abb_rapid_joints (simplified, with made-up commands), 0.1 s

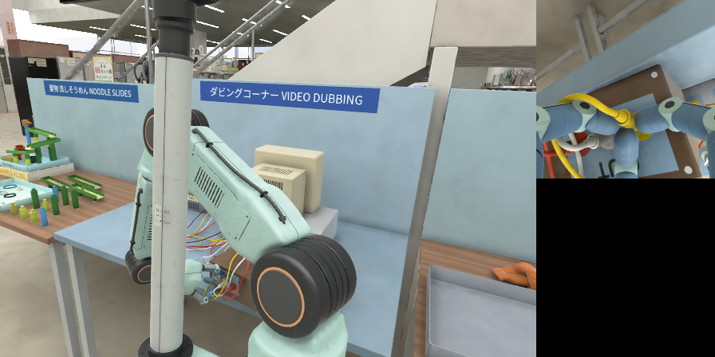R joints -75 55 111 -78 62 128, 268 361 39, 75 -29 -59, 65 43 63, 6, tips 0 -13 131, 13 9 133, -4 3 126. Torso joints 295. Base. Camera -411 -118 622, 87 40 -29, 43 -90 4
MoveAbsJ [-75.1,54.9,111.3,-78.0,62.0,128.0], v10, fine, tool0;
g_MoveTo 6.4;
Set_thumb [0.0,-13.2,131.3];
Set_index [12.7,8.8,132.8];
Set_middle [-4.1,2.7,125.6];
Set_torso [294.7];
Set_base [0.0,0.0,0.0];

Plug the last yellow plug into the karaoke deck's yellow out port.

MoveAbsJ [-74.6,54.2,111.9,-78.3,61.8,128.0], v30, fine, tool0;
g_MoveTo 0.0;
Set_thumb [0.0,-0.2,122.3];
Set_index [-6.3,-4.2,115.8];
Set_middle [4.5,-2.4,119.7];
Set_base [0.1,0.0,0.0];
